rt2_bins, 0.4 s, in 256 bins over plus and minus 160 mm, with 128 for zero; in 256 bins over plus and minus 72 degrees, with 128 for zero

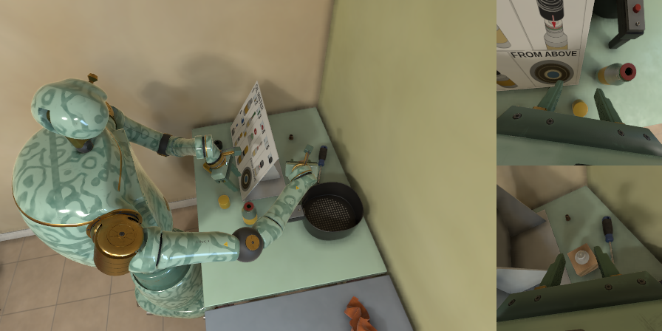R 675 -54 136, 41 65 -64, 85 -52 1, 55. L 417 -15 136, 33 -28 -90, -54 -84 6, 60. Base. Camera 276 -597 1071, 19 55 -82, 90 -42 -8

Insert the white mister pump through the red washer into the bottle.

0 129 131 124 128 128 128 141 128 128 128 128 128 128 117 128 128 128
